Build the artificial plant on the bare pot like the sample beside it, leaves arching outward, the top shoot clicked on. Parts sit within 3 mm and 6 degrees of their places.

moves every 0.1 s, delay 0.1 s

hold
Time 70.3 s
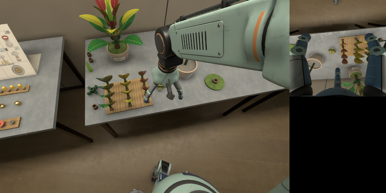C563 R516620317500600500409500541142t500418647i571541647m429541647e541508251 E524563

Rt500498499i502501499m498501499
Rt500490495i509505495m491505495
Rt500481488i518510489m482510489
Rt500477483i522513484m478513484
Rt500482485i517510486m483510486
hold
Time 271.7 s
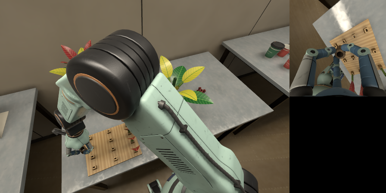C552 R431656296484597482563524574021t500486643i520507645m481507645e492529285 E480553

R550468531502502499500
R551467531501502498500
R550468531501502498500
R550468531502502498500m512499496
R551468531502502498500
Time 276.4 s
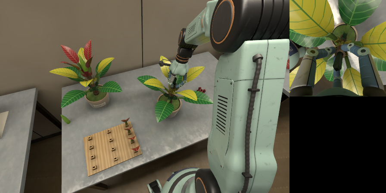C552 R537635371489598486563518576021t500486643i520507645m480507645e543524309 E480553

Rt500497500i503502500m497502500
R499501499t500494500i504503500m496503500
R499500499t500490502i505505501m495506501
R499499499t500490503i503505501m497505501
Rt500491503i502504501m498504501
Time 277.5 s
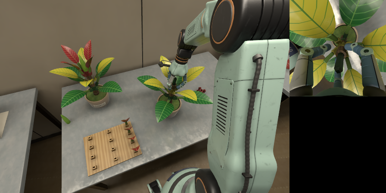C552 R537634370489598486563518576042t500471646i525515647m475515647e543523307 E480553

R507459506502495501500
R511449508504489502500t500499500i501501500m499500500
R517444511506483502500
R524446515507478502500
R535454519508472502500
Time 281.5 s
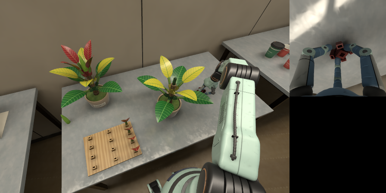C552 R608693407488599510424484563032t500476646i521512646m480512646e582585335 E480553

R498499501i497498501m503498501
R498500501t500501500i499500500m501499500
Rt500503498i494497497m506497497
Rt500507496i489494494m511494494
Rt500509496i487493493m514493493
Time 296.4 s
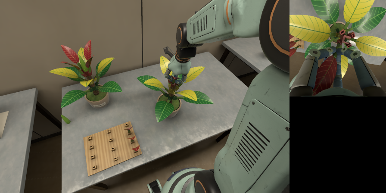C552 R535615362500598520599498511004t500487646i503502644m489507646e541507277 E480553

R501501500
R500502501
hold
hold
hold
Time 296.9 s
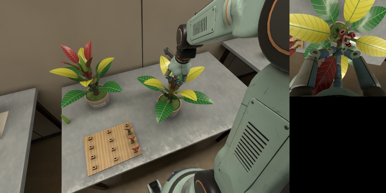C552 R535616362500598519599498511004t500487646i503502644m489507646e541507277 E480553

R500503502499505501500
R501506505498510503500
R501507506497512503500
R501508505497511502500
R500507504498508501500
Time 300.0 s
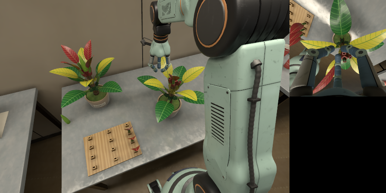C552 R510612377505600492583500555019t500482646i515509647m485510647e528523304 E480553

R443518477494479502500
R448527473494483502500
R456536469495488502500
R466543468497493502500
R474549466498497501500
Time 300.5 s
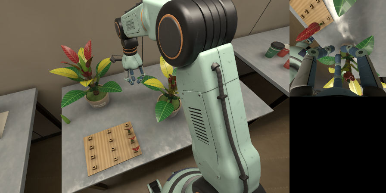C552 R482626363507598483561510579019t500482646i515509647m485510647e515528306 E480553

R480552466498499500500
R485554467498501499500
R488556468
R491557469499502499500
R494553473
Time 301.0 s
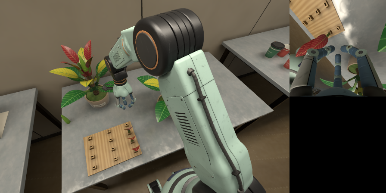C552 R473656345508598480560511579019t500482646i515509647m485510647e505537308 E480553

R497548480500501500500
R500539486
R502528491
R502516496
R501507499
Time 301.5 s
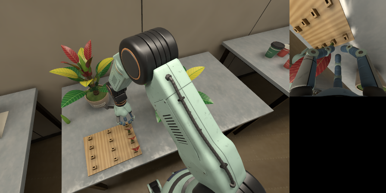C552 R472677336509597479561511578019t500482646i515509647m485510647e499545312 E480553

hold
hold
hold
hold
R503509492500501501500
R506517485500502501500
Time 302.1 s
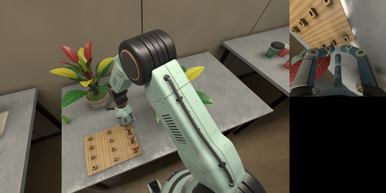C552 R472679335508598479562511578019t500482646i515509647m485510647e499546312 E480553

R506517484
R505512487t500505500i496497500m505496500
R503507492500500501500
R502503496t500505500i496497500
Rt500499500i495497500m500499499
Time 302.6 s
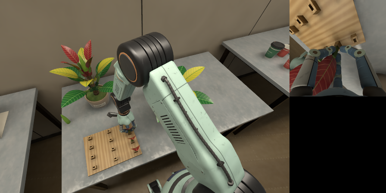C552 R475685329507598479563512577012t500486647i512506647m488508648e498547312 E480553

R500501499i495498500m500499499
Ri495498500
R500500499i495497500
R500499500t500503499i498498498m503497498
Rt500506497i495497496m507495496
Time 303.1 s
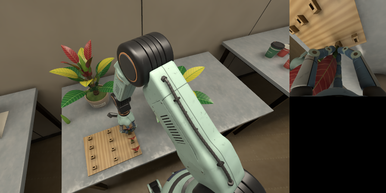C552 R475685329507598479563512577009t500484647i506503647m488508647e498547312 E480553

Rt500507497i495497496m508494496
hold
R500498500t500507498i495497497m508493496
R501488500
R501475501t500506497
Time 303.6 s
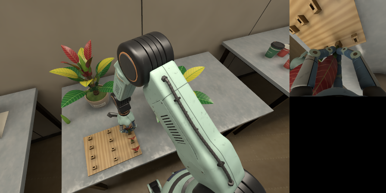C552 R475683329507598479563512577005t500486647i504502645m490508646e499545311 E480553

R503461508501498501500
R504451517501497502500
R505446524502496502500
R505444528502494503500t500508497i493497496m508493495
R506444529502494503500t500509496i492496495m509492494
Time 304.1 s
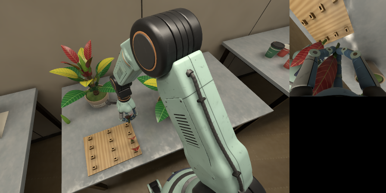C552 R477657339504598483557512581004t500486646i504502644m490507646e509530304 E480553

R506443530503494503500m510491494
R506444529503494502500i492496495m510491493
R507443529502494502500
R510445529502494503500
R514446529503493504500
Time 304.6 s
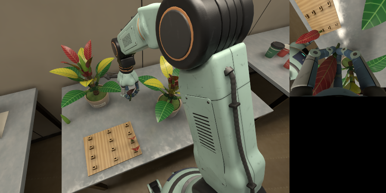C552 R481626355500599488547511588003t500487646i503501644m491507646e520521298 E480553

R522448529504491504500
R531455527503490504500
R543464525503489506500
R553475521503489506500
R560487514503488506500t500507496i494497496m507493495
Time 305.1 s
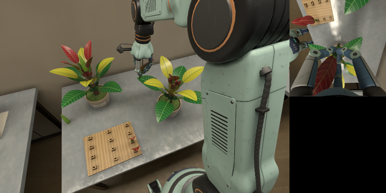C552 R500604369491599493528509596003t500487646i503501644m491507646e531516294 E480553

R563495508504487505500t500506497i495498497m506494496
R564500503505487504500i496498497m505494496
R564503499505486503500t500507497i495497497m507493496
R561506496505486503500i493496496m508492495
R557509495505487502500t500509496i492496495m510492494
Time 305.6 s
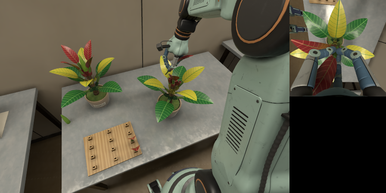C552 R534604370483599499503502600003t500487646i503501644m490507646e543512290 E480553

R545514495504490501500
R530517496503493500500
R514516499501496500500t500507497i495497497m508493495
R503513501t500505497i496498498m506494496
R499508501
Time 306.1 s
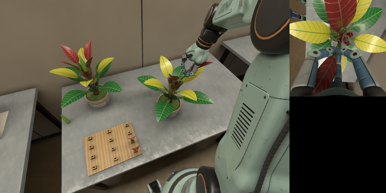C552 R548611369481598501491498600003t500487646i503501644m490507646e547513291 E480553

Rt500506497
hold
hold
hold
R499502500501500500500
R498504499
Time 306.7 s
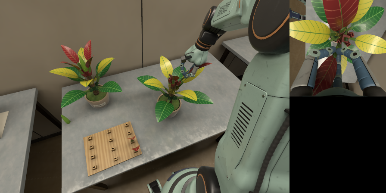C552 R548612369481598501492498600004t500486646i503501644m490507646e547513291 E480553

R498505499
R500504500
R501503501
R501502501
R502502501
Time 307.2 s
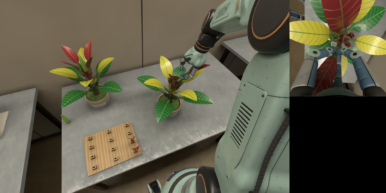C552 R548614368481598501491497600004t500486646i503501644m490507646e547513292 E480553

R502502501
R501502501
R501502501
hold
R500502500
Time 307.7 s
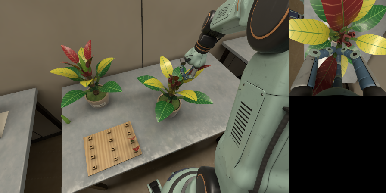C552 R549615369481598501491497600004t500486646i503501644m490507646e547513293 E480553

hold
hold
hold
hold
R498502501498505498500
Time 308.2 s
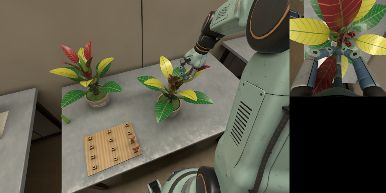C552 R549616369481598502491497600004t500486646i503501644m490507646e547514293 E480553

R496505502496509496500
R494507502496510496500
R495508501497510496500
R496508501499508497500
R497507500500505498500m505493496
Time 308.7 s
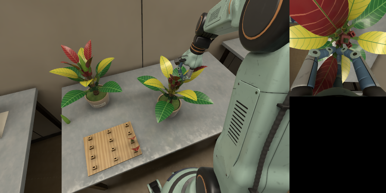C552 R547619370488599499507502600004t500486646i504501644m491508646e546515295 E480553

R499504500
Rt500505498i497499498m503494498
R500501500t500502499i499500499m501498499
Rt500499500i501501500m499501500
Rt500497500i503502500m497502500
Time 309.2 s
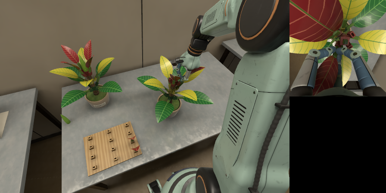C552 R546620370489599499510502599005t500486646i504501644m490508646e545515295 E480553

Rt500496500i504502500m496502500
Ri503502500
Ri504503501
Rt500501500i507505501m498500500
Rt500501500i507505501m498499500
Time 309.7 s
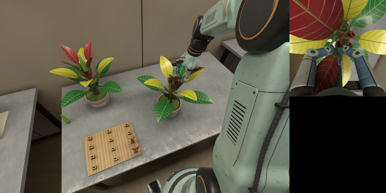C552 R546620370489599499510502599014t500481646i509504645m487510646e545515295 E480553

Ri505504501
Ri503502501
hold
hold
R494491504
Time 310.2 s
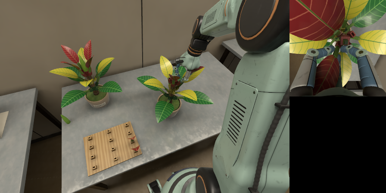C552 R546620370489599499510502599019t500482646i515509646m485509646e545515295 E480553

R486483508
R475477512500499499500
R464475514500498499500
R449481511499496499500
R439489506498495498500
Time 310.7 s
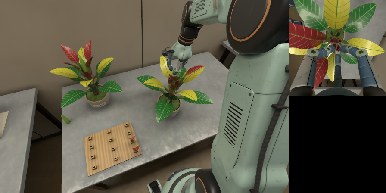C552 R529609375490600498507503600019t500482646i515509646m485509646e540516296 E480553

R435496496498496497500
R434501486497498497500
R436506476496500497500
R440511470496502497500
R446519464496506497500
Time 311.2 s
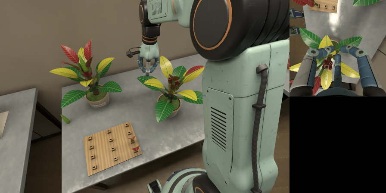C552 R495611367498600492505508600019t500482646i515509646m485509646e527518297 E480553

R453527461495509497500
R463537461495512496500
R472546461496514495500
R483551463497516495500
R490556464497518495500
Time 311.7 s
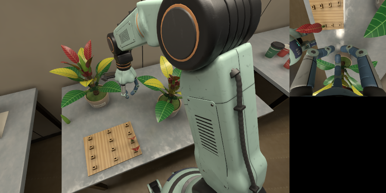C552 R477632345504599484529514595019t500482646i515509646m485509646e516522297 E480553

R495557466498518495500
R498560466499518495500
R500559469499517495500
R501557472499514496500
R502549480499509498500
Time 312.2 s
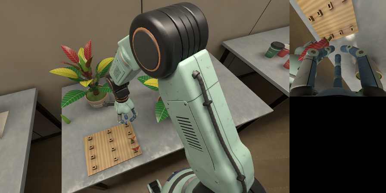C552 R476664328508598480558512580019t500482646i515509646m485509646e505532303 E480553

R503542485500505499500
R503528491
R502518495
R501508499
R500502500
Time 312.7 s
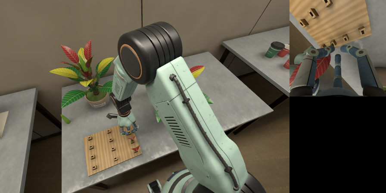C552 R477678323508597479562511578019t500482646i515509646m485509646e500540308 E480553

hold
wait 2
R503509492
R506517485500501501500
R507518483
R506513486500501501500t500504501i497498501m503498501
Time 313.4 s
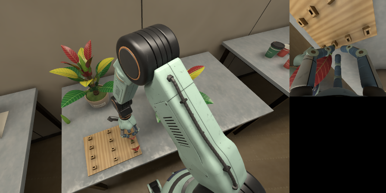C552 R479682319507598479562512577019t500482646i515509646m485509646e498542308 E480553

R503507492
R501502497t500505500i496498500m503498500
R500501499t500501500i495497500m500499500
R500501499t500500499i495497499
R500500499i495497500
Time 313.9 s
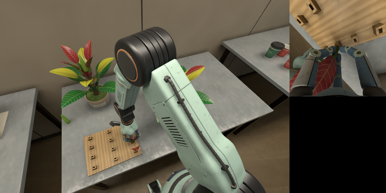C552 R480685316507598479563512577012t500486647i511506647m486509647e498543309 E480553

Ri495497500
R500499500i496498500
Rt500502499i498499498m503497498
Rt500506498i495497496m508495496
Rt500509496i491495493m513492493
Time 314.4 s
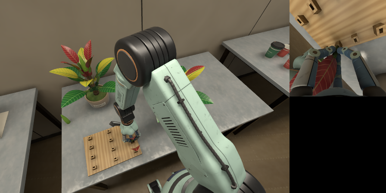C552 R480685316507598479563512577008t500485646i505503646m487508647e498542308 E480553

R500498500t500510495i491495494
R501487500
R501474502500498500500t500506497i496498498m507494496
R502461514500491502500t500505498
R502454528499484504500
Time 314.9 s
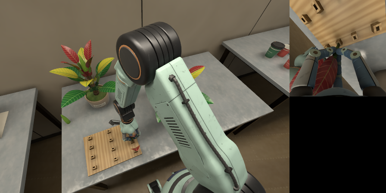C552 R480677317507598479560512579004t500487646i503502644m489508646e503535305 E480553

R503450538498479505500i495497497m507493496
R502449542498477505500t500507497i494496496m508493495
R502449543499476505500t500508496i493496495m509492494
R502449544499476505500t500509496m510492494
R503450543499476505500
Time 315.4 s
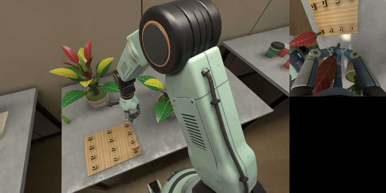C552 R481650338505598480522519596003t500487646i503501644m489507646e514526302 E480553

R503450543499476506500
R503450543499476506500
R505450543499475505500
R512453542499472506500
R520458540499469507500
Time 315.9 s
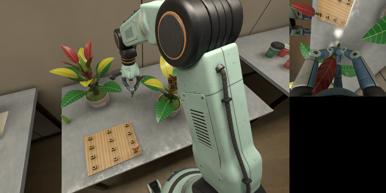C552 R484622361504598480475520595003t500488646i502501644m489507646e519526305 E480553

R531465536500466508500
R540472531500464508500
R548482524500464507500
R554490518500465507500
R557496513500466507500
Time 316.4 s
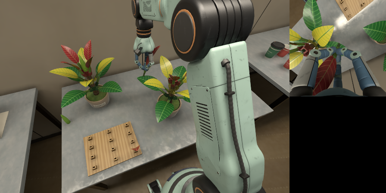C552 R504607378501598481421513560003t500488646i502501644m489507646e529526309 E480553

R558499510500466507500
R559500509500466507500
R557502509500467507500
R546507506500473505500
R533511503501480504500
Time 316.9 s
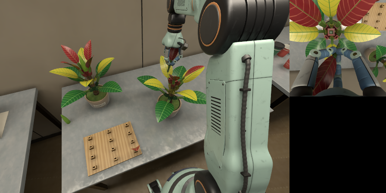C552 R535607383499598481400500503003t500488646i502501644m489507646e540526311 E480553

R518513500501488502500
R506512498500495500500t500507496i496497497m507493495
R500507498t500506497i497497498m506494496
Rm505494497
hold
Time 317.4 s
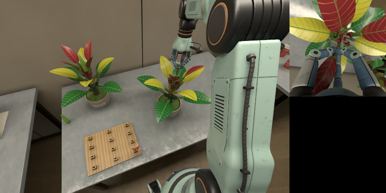C552 R542612382499598481401497488003t500488646i503501644m489507646e542526311 E480553

R500500500t500506497
hold
hold
R501502499501500500500
R502503498502500499500
R502504498502500499500
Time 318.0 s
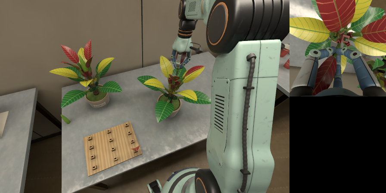C552 R542613382500598482401497488004t500487646i503501644m488507646e542525310 E480553

R500504499
R499503501
R499502502
R499502502
R499502501
